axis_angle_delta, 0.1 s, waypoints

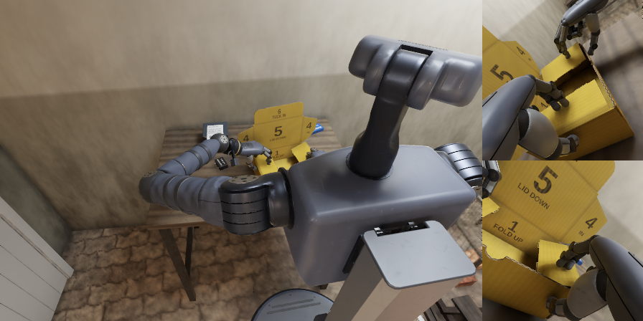R 479 -104 69, 53 0 -85, 85 -1 53, 48, tips 14 16 125, 24 77 125, 7 81 124, -10 41 63, -22 39 56. L 516 98 76, 5 -31 -95, -17 93 -31, 44, tips 15 -18 124, 24 -76 125, 6 -79 125, -10 -40 64, -21 -39 58. Base. Camera -278 274 873, 72 -9 -69, -16 -99 -4

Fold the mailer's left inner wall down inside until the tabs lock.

right position: 0.3 -0.4 -1.3; rotation: 0.04 0.98 -0.19 2.4; gripper: 3.3; thumb: 0.1 0.2 0.0; index: 0.0 0.0 0.0; middle: -0.1 -0.7 0.1; ring: 0.0 0.0 0.0; little: 0.1 0.0 0.1
left position: 0.2 0.0 -0.8; rotation: 0.99 0.17 0.00 9.2; gripper: 2.5; thumb: 0.0 -0.7 -0.1; index: 0.0 0.5 -0.1; middle: 0.0 0.7 -0.1; ring: 0.0 0.0 0.0; little: 0.0 0.0 0.0
base: 0.0 0.0 0.0
